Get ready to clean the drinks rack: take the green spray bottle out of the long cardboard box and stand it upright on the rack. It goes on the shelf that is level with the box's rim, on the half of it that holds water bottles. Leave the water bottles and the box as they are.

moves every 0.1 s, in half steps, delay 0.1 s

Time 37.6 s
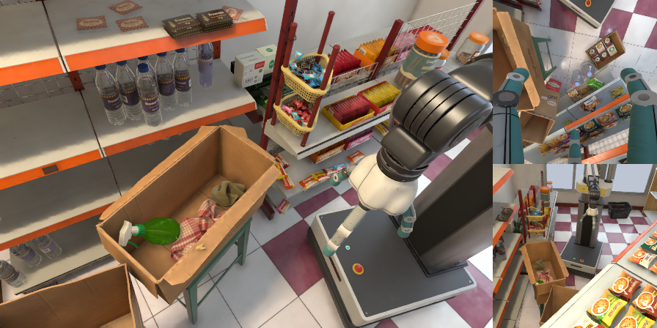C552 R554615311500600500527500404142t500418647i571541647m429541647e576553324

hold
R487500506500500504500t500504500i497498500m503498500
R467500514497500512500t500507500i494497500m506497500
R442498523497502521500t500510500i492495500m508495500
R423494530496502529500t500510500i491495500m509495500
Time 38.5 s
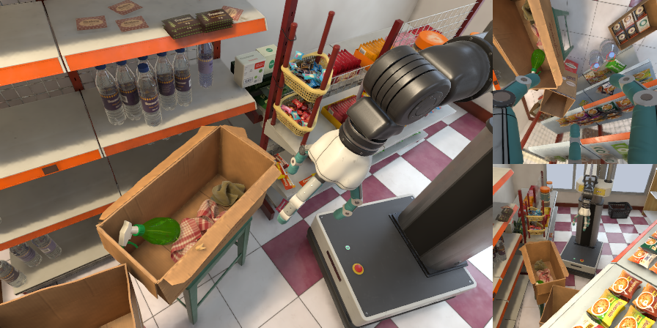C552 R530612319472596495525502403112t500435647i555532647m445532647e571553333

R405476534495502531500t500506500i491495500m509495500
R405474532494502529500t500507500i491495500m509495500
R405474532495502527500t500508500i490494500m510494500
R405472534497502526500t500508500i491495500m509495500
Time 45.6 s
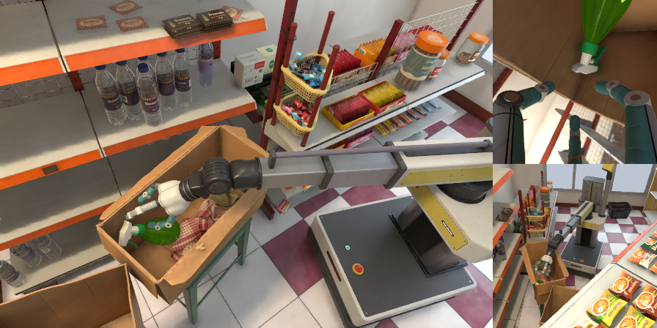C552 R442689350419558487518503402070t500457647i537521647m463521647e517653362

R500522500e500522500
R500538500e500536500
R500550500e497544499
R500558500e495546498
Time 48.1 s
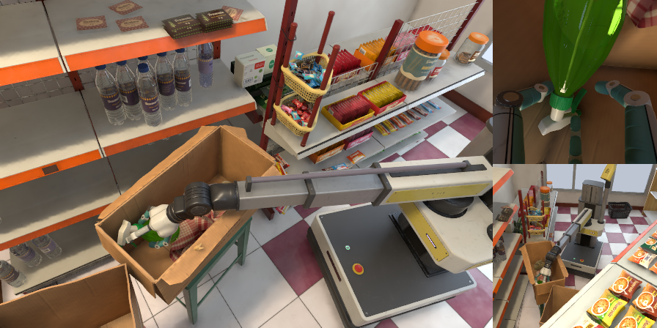C552 R437719348431571490519504402071t500457647i537521647m463523647e504675358

Rm500497500
Rm499497500
Ri497498500m503497500
Ri496497500m504496500
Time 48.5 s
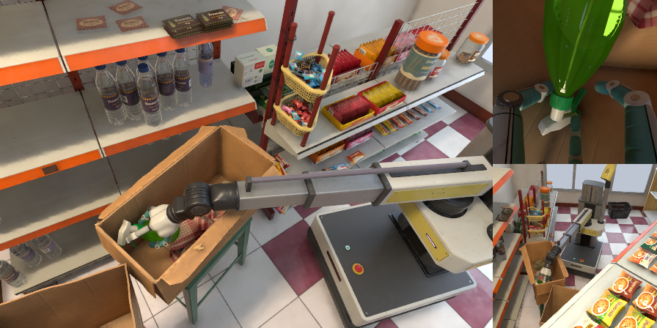C552 R437719348431571490519504402070t500457647i537521647m463523647e505675358

Ri496497500
Ri495498500
Ri495498500m504497500
Ri495498500m504497500
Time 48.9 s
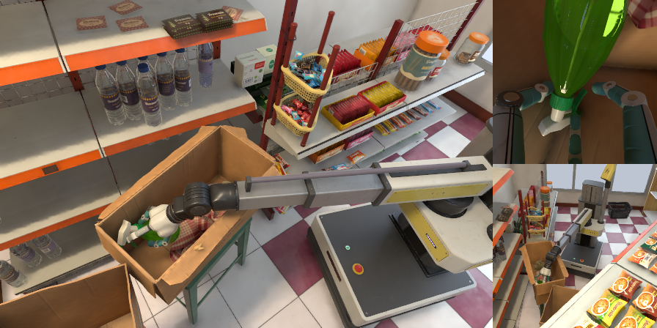C552 R437719348431571490518504402063t500457647i532518647m467520647e504675358

Ri495497500m504497500
Ri496497500m504497500
Ri496497500m504497500
Ri495497500m504498500
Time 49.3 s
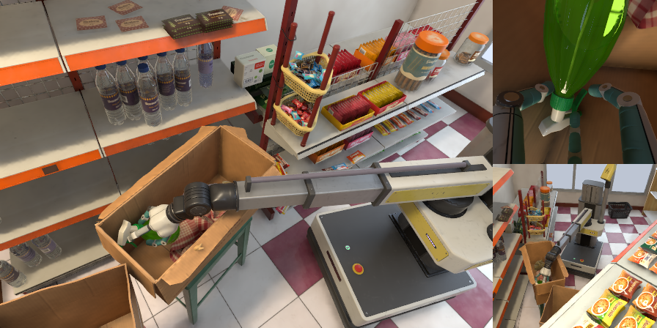C552 R437719348431571490518504402056t500458647i527516647m471517647e504675358

Ri495497500m504498500
Ri495497500m504498500
Ri495497500m504498500
Ri495497500m504498500
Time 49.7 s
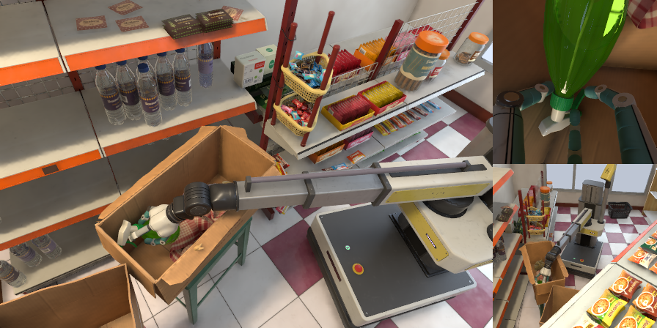C552 R437719348431571490518504402048t500457647i522512647m476514647e504675358

Ri495497500m504498500
Ri495497500m504497500
Ri495497500m504497500
Ri495497500m504497500
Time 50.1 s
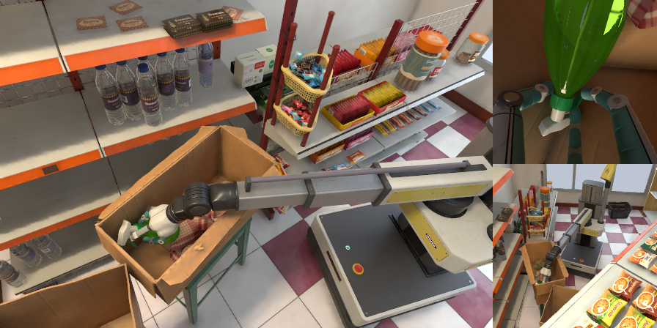C552 R437719348431571490518504402040t500457647i516509647m480512647e504675358

Ri495497500m504498500
Ri495497500m505498500
Ri495497500m505498500
Ri495497500m505497500
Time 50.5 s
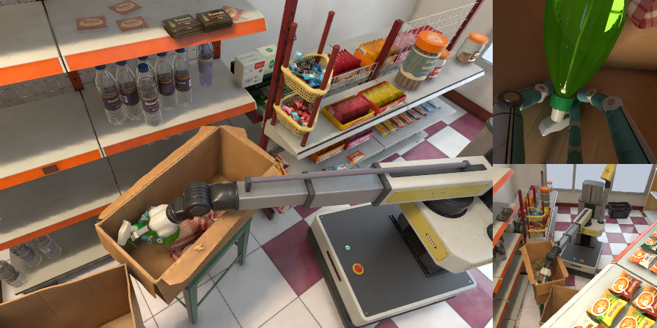C552 R437719348431571490518504402033t500457647i511506647m484509647e504675358

Ri494497499m505497499
Rm506496499
Rm506496499
Ri499499499
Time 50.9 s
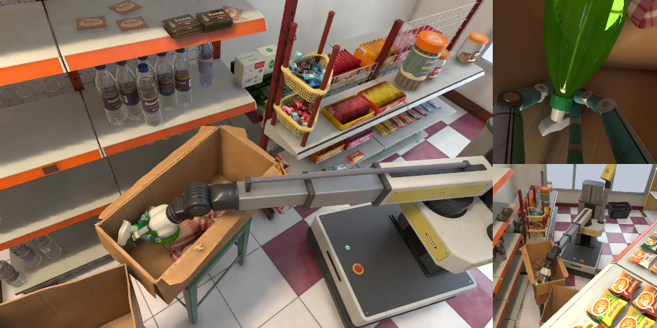C552 R437719348431571490518504402026t500457647i505503647m488507647e504675358

Rm506496499
Rm506496499
Rt500508499i490494494m510493494
Rt500522494i476487481m524486481
Rt500533488i466481467m534480467
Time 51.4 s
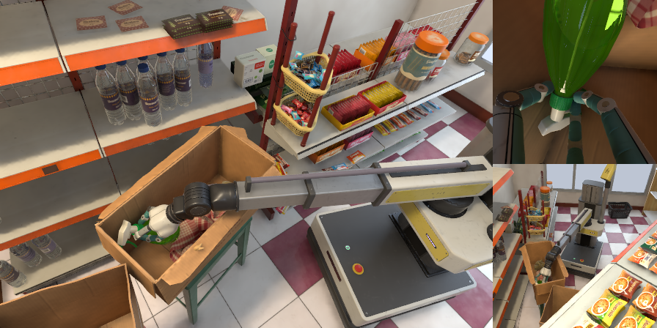C552 R437719347431571490518504402023t500457647i505502647m492505648e504675358

Rt500534487i465481464m534479464
Rm534479465
Ri465481465
hold
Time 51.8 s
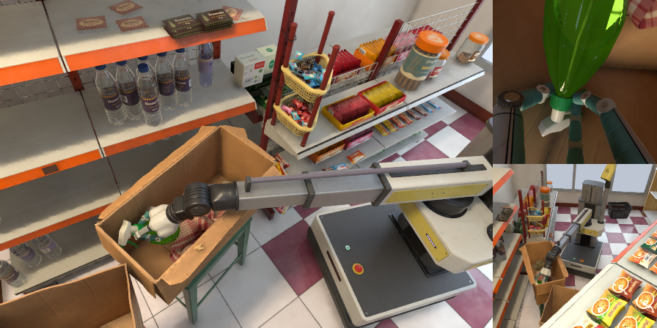C552 R437719348431572490518504402018t500460646i504501645m494504646e504675358

hold
R521492497495496503500
R540484492488490508500
R551476491482486513500i465481465
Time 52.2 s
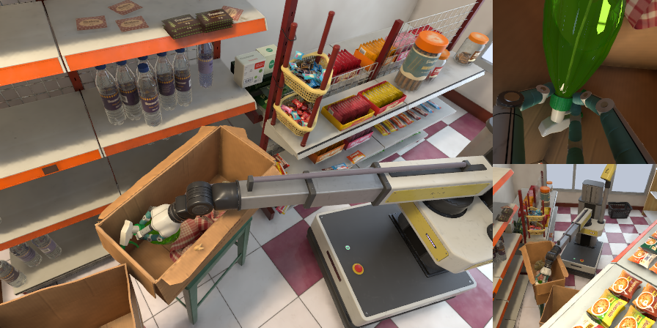C552 R439718347430570487520503402018t500460646i504501646m495504646e506675359

R547470491478482515500m534480466
R540462492477478517500t500530489i468482469m532481469
R530456493477476517500t500531489i467482468m533481468
R520454495475476518500t500533488i466481465m534480466
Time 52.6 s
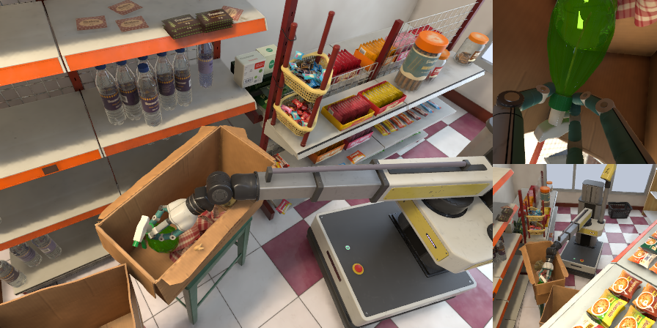C552 R448711345426559467534491406018t500460646i503501645m494504646e518675367

R514450496475476518500
R505446497475476518500
R498444496475478518500
R495446498477478517500
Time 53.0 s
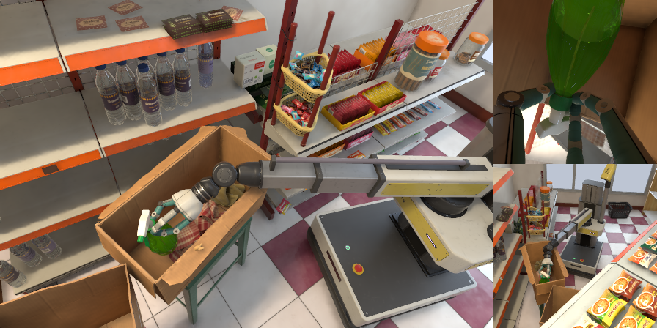C552 R450699343427539443553480418018t500460646i503501645m494504646e521675379

R492450497479480517500
R491456500483484515500
R490466498487488510500
R496480500492492506500
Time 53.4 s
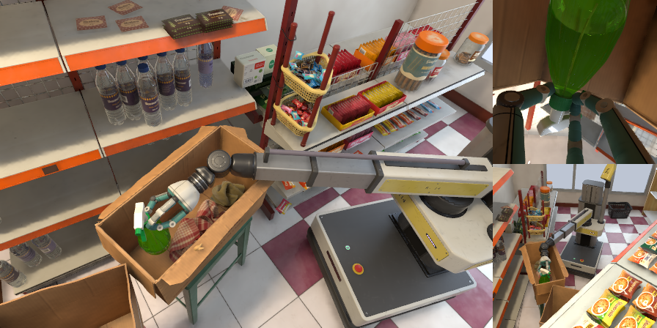C552 R449690343431525432564476427018t500460646i503501645m494504646e517675384

R498492501
hold
hold
hold
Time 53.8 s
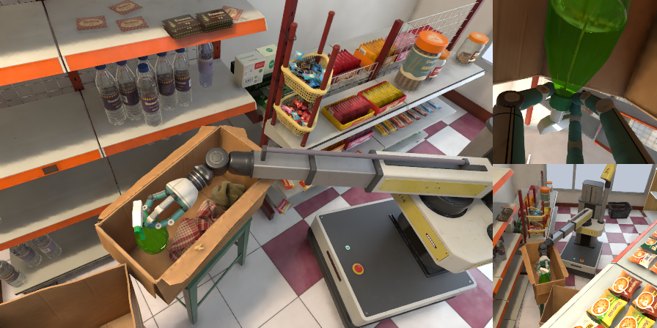C552 R448688343432522430566475429018t500460646i503501645m494504646e515675386

hold
R500496500
R500486500e502486499
R500470500e502470499
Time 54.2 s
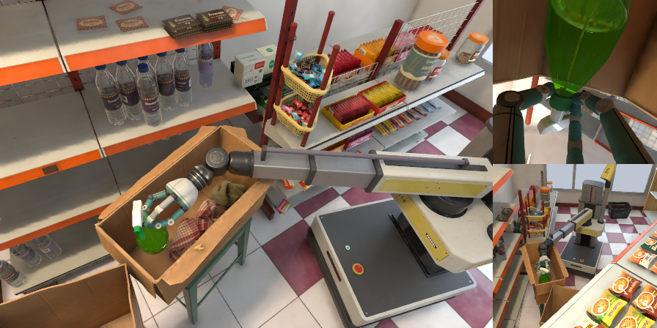C552 R448688343432522430566475429018t500460646i503501645m494504646e515674386

R502456499e502458499
R502446499e503454501
R500440500e503454501
R501442502e501454502
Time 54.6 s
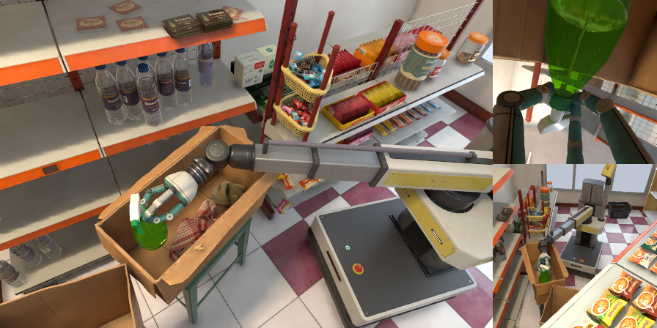C552 R448679342432521430566475429018t500460646i503501645m494504646e516667386

R501446502e503454501
R500450500e502454499
R500450500e500454500
R500448500e502454499
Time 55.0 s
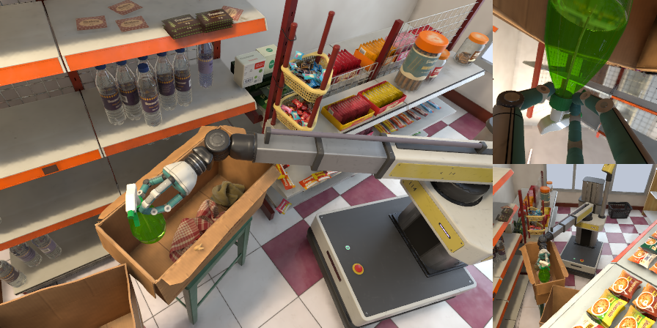C552 R448668343432521430566475429018t500460646i503501645m494504646e516657386

R500448500e502454499
R500448500e502454499
R502450499e502454499
R502458499e502454499
